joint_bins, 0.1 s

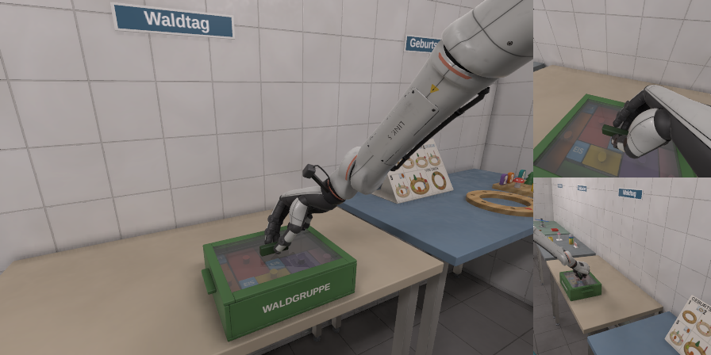R joints 6 20 112 65 37 -71, 673 107 984, -2 50 -86, 100 7 2, 15, tips 22 46 177, 34 82 179, 10 82 177, -14 61 79, -31 60 72. Torso joints 536. Base. Camera 108 294 1329, 92 -27 -27, -29 -96 -3

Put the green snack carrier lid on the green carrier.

128 126 127 123 129 134 54 128 125 128 128 133 128 128 133 128 128 127 129 128 126 130 128 128 128 128
